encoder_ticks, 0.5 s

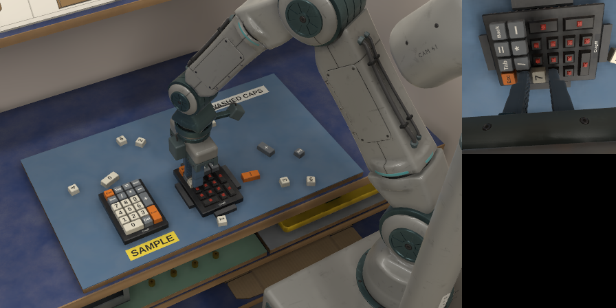R joints -23 31 0 116 0 33 -64, 474 182 57, 1 0 -100, -100 4 -1, 22. Torso joints 516. Camera -366 642 1104, 58 -38 -72, -52 -85 3
1781,2400,2051,3368,2043,2418,1321,22,516

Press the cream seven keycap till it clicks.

1780,2393,2052,3367,2042,2427,1323,0,516
